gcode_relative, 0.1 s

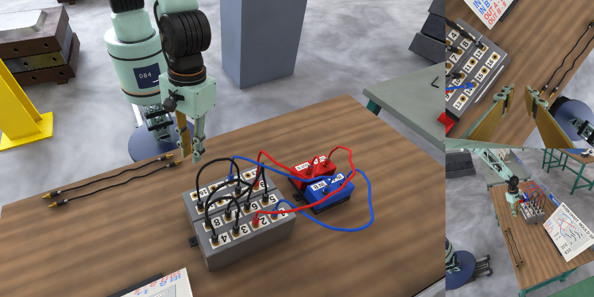R 837 -3 147, 6 -10 -99, -88 -48 -1, 30. Base. Camera 1355 -116 721, -63 26 -73, 41 91 -3

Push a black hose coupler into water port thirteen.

G91 G1 X-6.5 Y-13.9 Z-6.0 A4.7 B2.3 C-1.9 S30.0
